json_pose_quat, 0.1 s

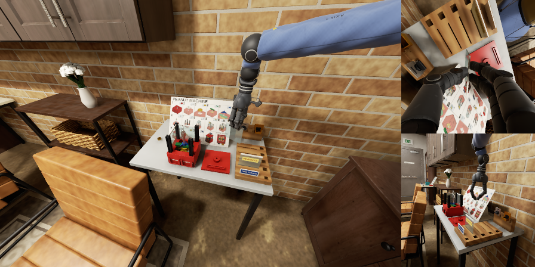R 742 -157 190, -6 5 -100, -76 64 8, 0, tips 0 -10 176, 15 10 178, -15 10 178. Base. Head 4 37. Camera 137 -7 586, 80 6 -60, 7 -100 -1
{"arm": {"position": [0.742, -0.157, 0.190], "rotation": [0.018, 0.422, -0.906, -0.037], "gripper": 0.000, "thumb": [0.000, -0.010, 0.176], "index": [0.015, 0.010, 0.178], "middle": [-0.015, 0.010, 0.178]}, "base": [0.000, 0.000, 0.000], "head": [0.071, 0.648]}

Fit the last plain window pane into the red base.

{"arm": {"position": [0.732, -0.122, 0.210], "rotation": [0.019, 0.349, -0.936, -0.040], "thumb": [0.000, 0.010, 0.166], "index": [0.015, -0.006, 0.170], "middle": [-0.015, -0.007, 0.170]}}
